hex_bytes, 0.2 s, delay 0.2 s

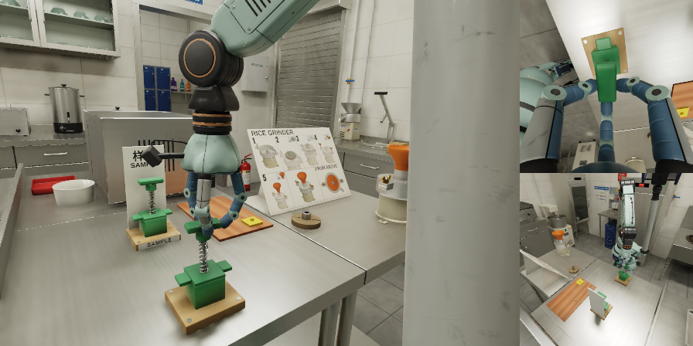R -71 198 438, 0 100 0, 10 0 99, 26, tips 0 -21 146, 19 11 146, -17 10 146. Base. Camera 356, 1 24 97, 100 -4 0

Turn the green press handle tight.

7E77BC801809806D20EB5800800800800800800800800800800800800
